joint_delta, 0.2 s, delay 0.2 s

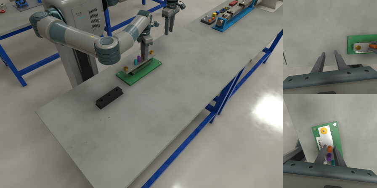R joints 91 -2 -90 104 -90 90 43, 442 142 94, 1 0 -100, 89 -46 0, 30. L joints 102 71 -90 125 -81 97 -126, 462 381 168, 0 0 -100, -2 -100 0, 40. Torso joints 653. Base. Camera 1040 -630 843, -41 51 -75, 78 63 0

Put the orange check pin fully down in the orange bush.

R535505535502542524499500 L500500500501500500500500 B500500500
